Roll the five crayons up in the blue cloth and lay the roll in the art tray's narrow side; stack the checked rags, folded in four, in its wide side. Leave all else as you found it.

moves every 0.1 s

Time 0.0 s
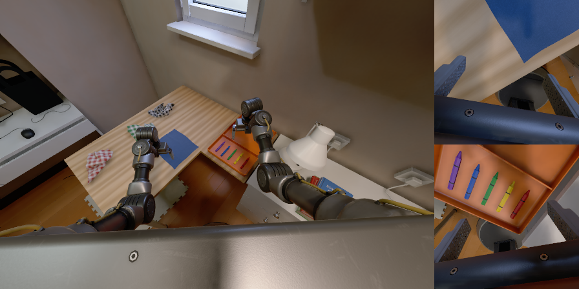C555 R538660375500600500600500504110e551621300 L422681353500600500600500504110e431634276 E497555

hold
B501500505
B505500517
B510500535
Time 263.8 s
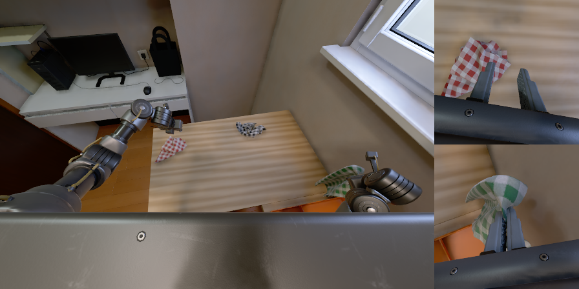C558 R641639299546581537586449505004e576641231 L443664379502591540600501493033e402610303 E500558

hold
hold
hold
hold
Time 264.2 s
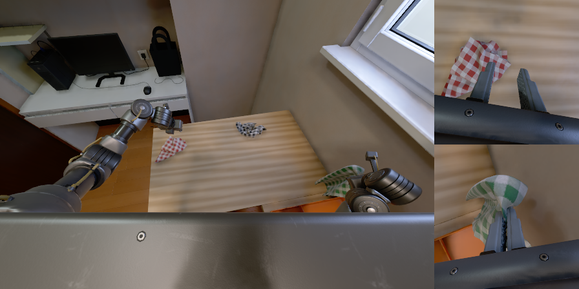C558 R641639299546581537586449505004e577641231 L443664379502591540600501493033e402610303 E500558

R500500500
hold
hold
hold
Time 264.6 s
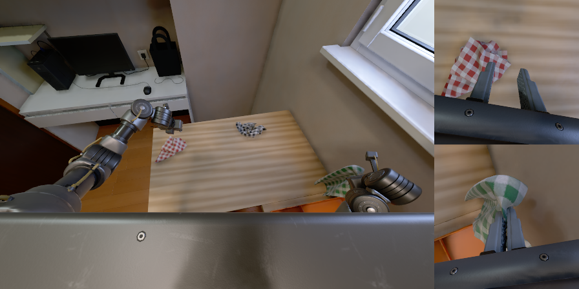C558 R641639299546581537586449505004e576641231 L443664379502591540600501493033e402610303 E500558

hold
hold
hold
hold
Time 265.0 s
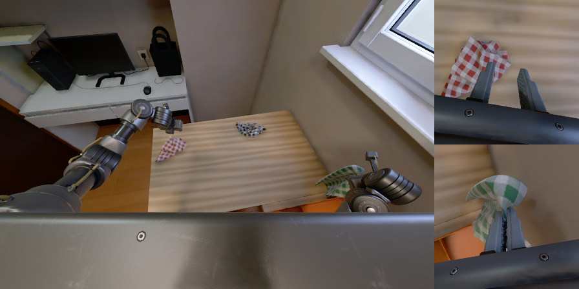C558 R641639299546581537586449505004e576641231 L443664379502591540600501493033e402610303 E500558

hold
R500500502502502501500
R499500504503504503500
R498500507504506505500
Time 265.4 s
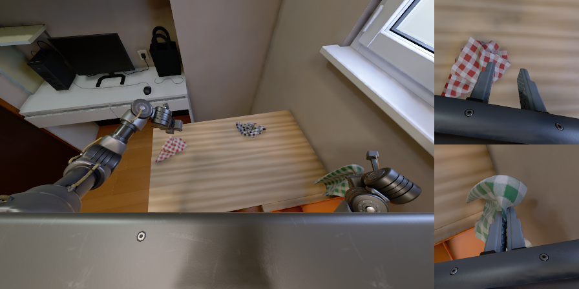C558 R641639300545581537587451501004e576641232 L443664379502591540600501493033e402610303 E500558

R497500511505507506500
R496500515506507507500
R496499518506508507500
R495499520506508508500
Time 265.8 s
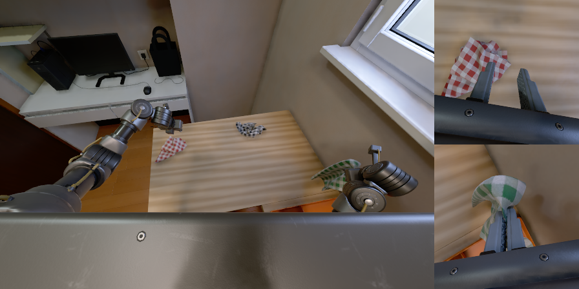C558 R639639306541582539591460487004e577642238 L443664379502591540600501493033e402610303 E500558

R495499522507509508500
R494500525508509508500
R494499526508509508500
R494499527508510509500
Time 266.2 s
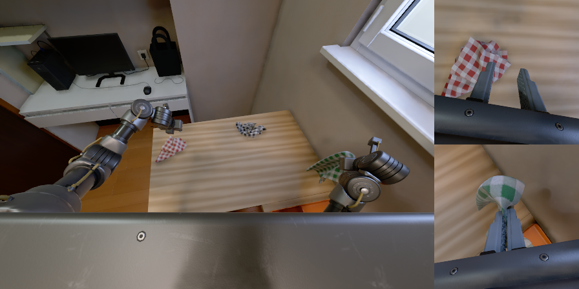C558 R637639316537583543592473472004e577641245 L443664379502591540600501493033e402610303 E500558

R494499528508510509500
R494499528508510509500
R493499527508509509500
R493499527508510509500
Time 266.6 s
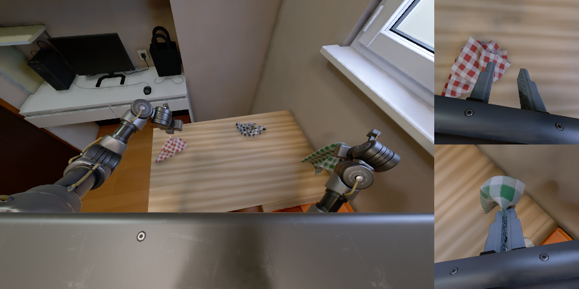C558 R635639328532582547590489457004e578640253 L443664379502591540600501493033e402610303 E500558

R493500526507510509500
R495499525507509509500
R495499524507509509500
R494500523506509509500
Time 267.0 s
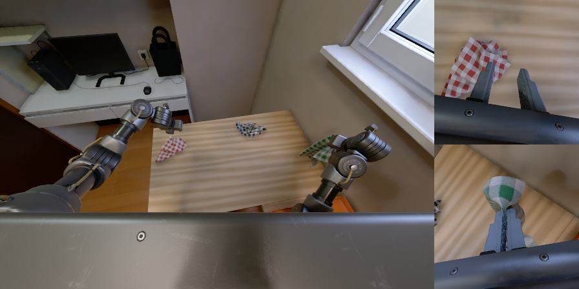C558 R632639338529581551584505445004e577639260 L443664379502591540600501493033e402610303 E500558

R494500522504509509500
R494500522503509510500
R494500523503510510500
R494500525503510511500
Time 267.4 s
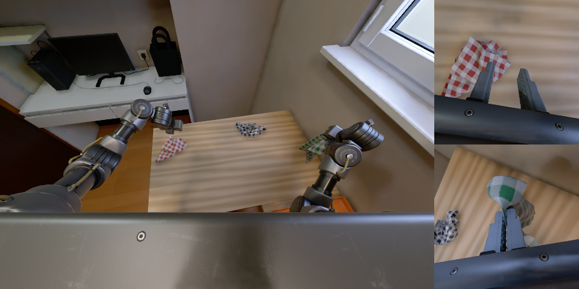C558 R630639346525583551575517436004e580637266 L443664379502591540600501493033e402610303 E500558

R494500526503510511500
R493500526503509511500
R493501525502509510500
R493501525502510510500
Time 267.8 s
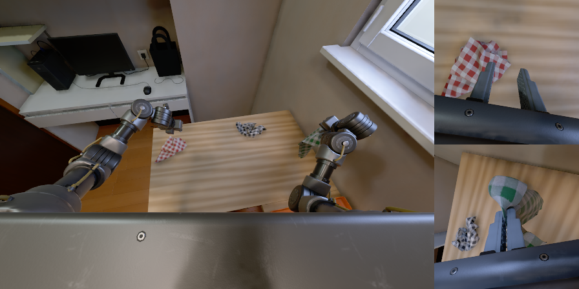C558 R628639357519584551562530428004e580634275 L443664379502591540600501493033e402610303 E500558

R493500524503510510500
R493500523503510510500
R493501522503509510500
R494501520503509510500
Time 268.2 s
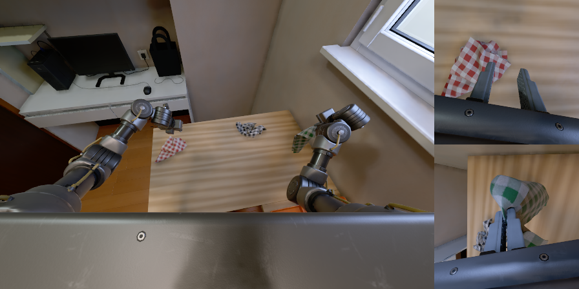C558 R625640367513584552545541421004e579630283 L443664379502591540600501493033e402610303 E500558

R495501517503509510500
R496502515502509509500
R497502512502509509500
R498502508502509509500
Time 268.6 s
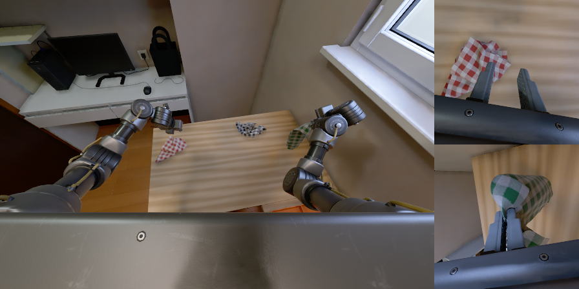C558 R623641373509584553529549418004e576627289 L443664379502591540600501493033e402610303 E500558

R498503504502508508500
R499511499499505506500
R501520492496501504500
R503530486494499503500
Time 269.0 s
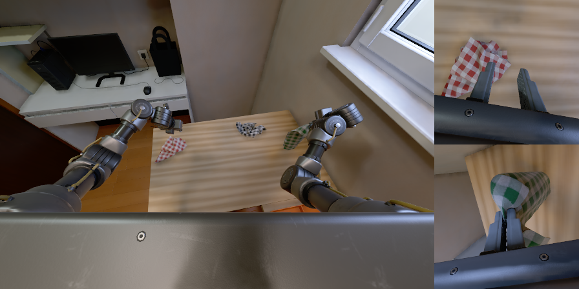C558 R623646372505586551520549415004e574626291 L443664379502591540600500493033e403610303 E500558

R504535481494499503500
R505537477494500502500
R505535474494500501500
R506535469493500501500
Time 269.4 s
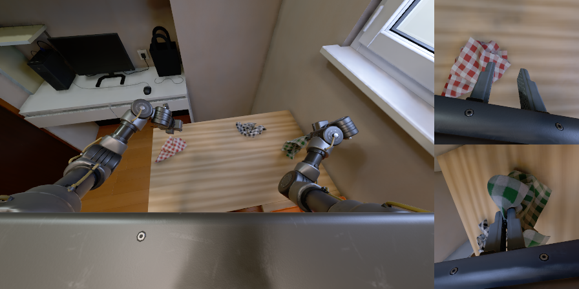C558 R625661362502590543519542411004e572629286 L443664379502591540600501493033e402610303 E500558

R507534465493500501500
R507532462493500501500
R507529461494500501500
R508526458494500500500
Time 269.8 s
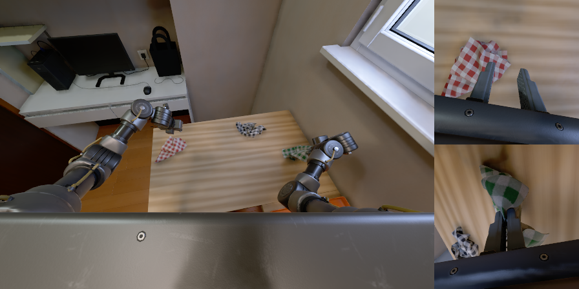C558 R628674347500594535519534408004e572634278 L443664379502591540600501493033e402610303 E500558

R509524456495500499500
R510523451495500499500
R510521449495500500500
R509519450496500500500
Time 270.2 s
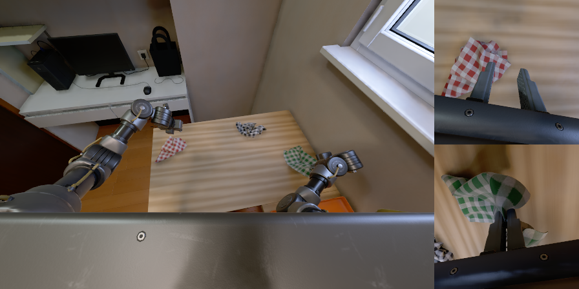C558 R632683327501596528519528406004e569638268 L443664379502591540600501493033e402610303 E500558

R509516456496500500500
R507513465496501500500
R505508477497500499500
R502504488498500499500
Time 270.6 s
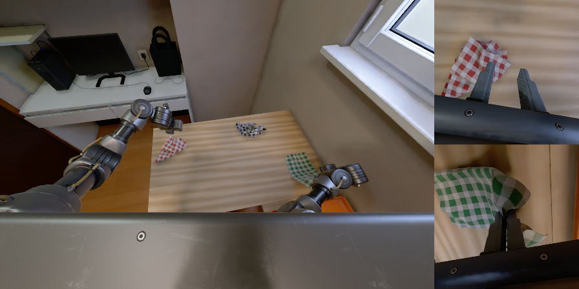C558 R634688315502597525519524405004e568639262 L443664379502591540600501493033e402610303 E500558

hold
hold
hold
R500500500
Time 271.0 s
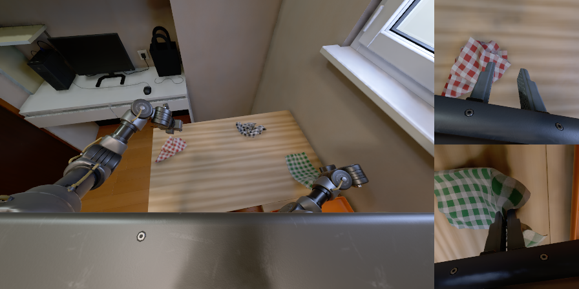C558 R634688314502597524519523405004e568640261 L443664379502591540600501493033e402610303 E500558

hold
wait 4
R501496491
R503493481500500499500
R505489468500500497500
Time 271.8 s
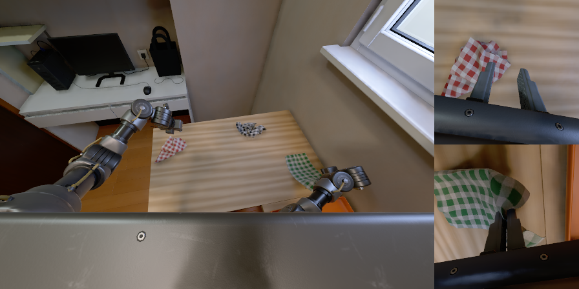C558 R635687310503597524519523405004e567640259 L443664379502592540600501493033e402610303 E500558

R506486459499501497500
R507487453499501497500
R508490453499501497500
R508496455498500497500
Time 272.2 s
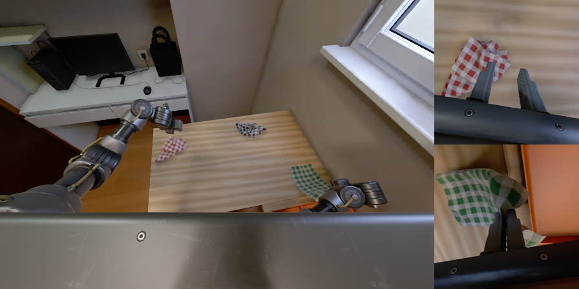C558 R638681293507597524519522404004e563641252 L443664379502591540600501493033e402610303 E500558

R508501457496500498500
R509505455495500499500
R509507453495501499500
R509508453496501499500
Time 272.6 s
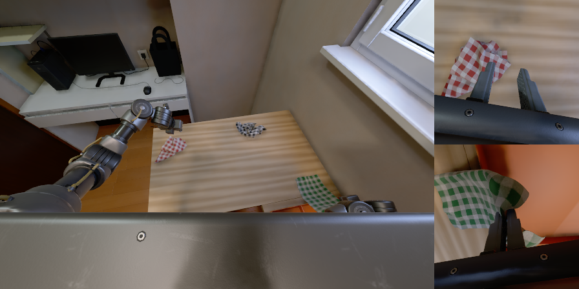C558 R641682277509598519520517403004e562642247 L443664379502591540600501493033e402610303 E500558

R508508456496500499500
R507508461496500499500
R506508465495500499500
R505506474496501499500
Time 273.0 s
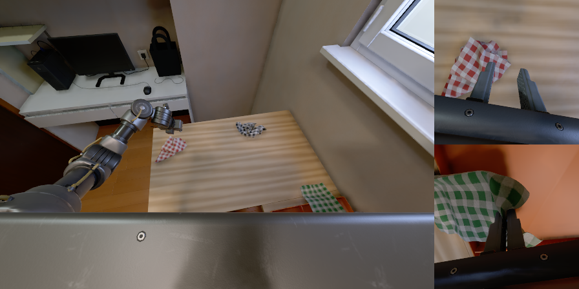C558 R644686258511599513520511403004e562642245 L443664379502591540600501493033e402610303 E500558

R504503482497501499500
R502501491
R500501497499500499500
hold
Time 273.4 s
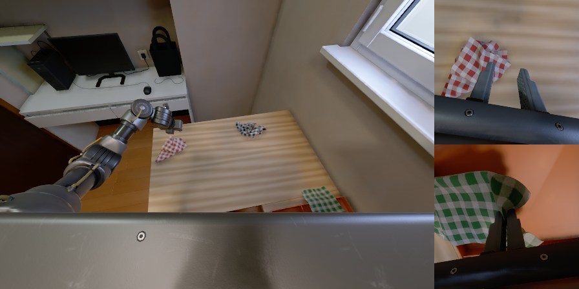C558 R645687254512599510519508402004e562642244 L443664379502591540600501493033e402610303 E500558

hold
hold
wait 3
R501505494499500502500
R502511489497500504500
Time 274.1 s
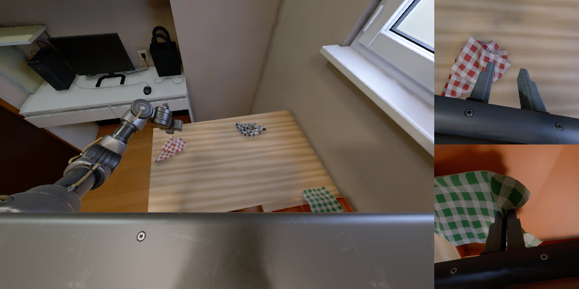C558 R645687254512599510519508402004e562642243 L443664379502591540600501493033e402610303 E500558

R503518485496500505500
R504523486496500505500
R502526493496500504500
R500525502496500503500
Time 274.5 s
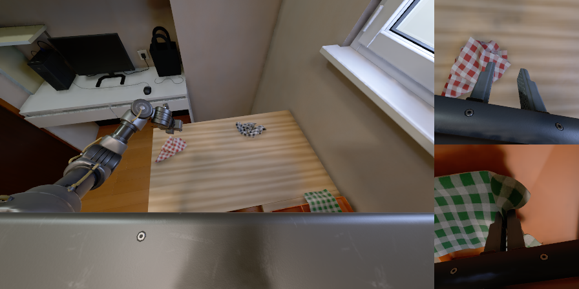C558 R646697248504600505519504402004e566642241 L443663379502591540600501493033e402610303 E500558

R498523507497500502500
R498520506498500502500
R499515503499500502500
R500510499499500502500
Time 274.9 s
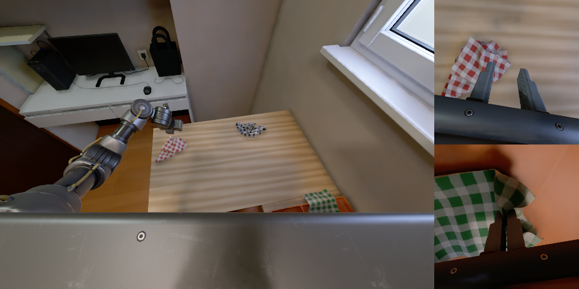C558 R645705250501600501519501402004e569642241 L443664379502591540600501493033e402610303 E500558

R501506495499500501500
R501505492
R502505488
R503503486
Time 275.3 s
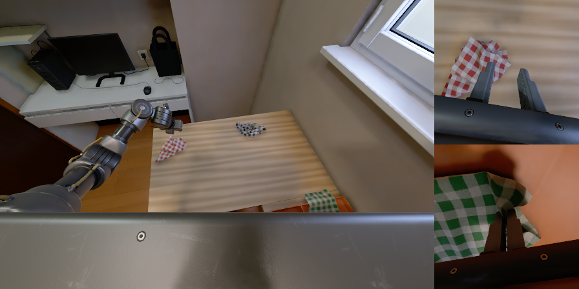C558 R646707248501600500519500402004e570642241 L443664379502591540600500493033e403610303 E500558

R503501485
R502500487
R501500492
R501500496
